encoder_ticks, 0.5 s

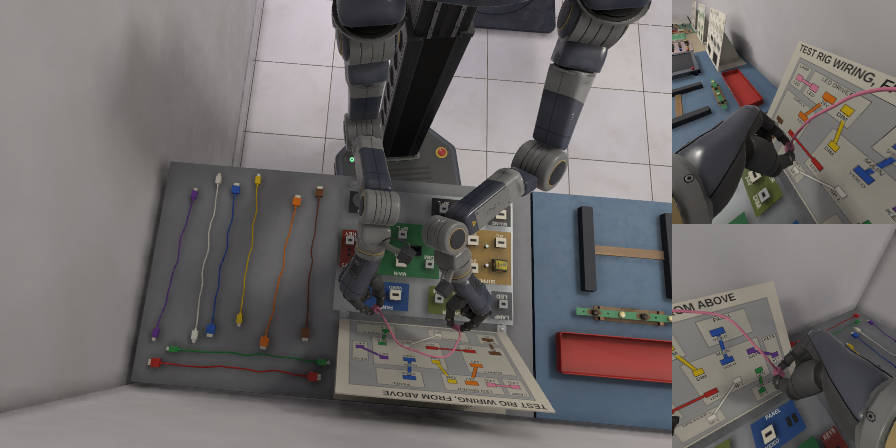R joints -4 15 4 108 -14 -74 65, 557 -223 193, 49 35 -80, 57 -82 0, 3, tips 16 33 124, 16 58 127, 7 44 65, -10 42 57, -22 41 52. L joints -17 47 -43 65 -18 -92 126, 609 -43 171, 52 -26 -82, -45 -89 0, 3, tips 15 -33 124, 16 -58 126, 7 -44 65, -10 -42 58, -22 -41 52. Torso joints 649. Base. Camera 617 -318 1206, -24 3 -97, 8 100 1
2001,2214,2098,3276,1893,1210,2788,3,16,33,124,16,58,127,7,44,65,-10,42,57,-22,41,52,1857,2586,1554,2791,1843,1005,3480,3,15,-33,124,16,-58,126,7,-44,65,-10,-42,58,-22,-41,52,649,0,0,2048

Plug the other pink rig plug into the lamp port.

2002,2213,2099,3276,1894,1211,2787,0,16,40,122,17,49,124,7,44,64,-10,42,58,-22,41,52,1856,2586,1554,2790,1843,1004,3481,0,16,-39,122,17,-50,123,7,-44,65,-10,-42,57,-22,-42,52,649,-14,4,2184
